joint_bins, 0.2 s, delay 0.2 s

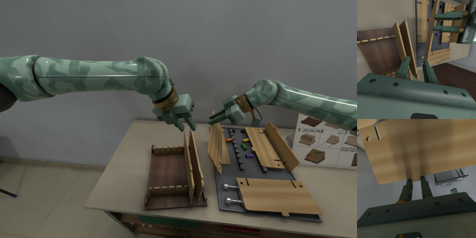R joints 98 49 -91 91 -77 60 -59, 574 -142 1009, 18 69 -70, -96 26 1, 21. L joints 115 24 -98 103 122 -67 77, 480 -29 1054, 11 -47 -88, -34 -85 41, 34. Torso joints 295. Base. Head 0 39. Camera 170 0 1341, 78 0 -63, 0 -100 0

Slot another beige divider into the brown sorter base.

127 124 129 125 130 133 119 0 126 120 123 126 118 138 146 79 128 128 128 128 128 128
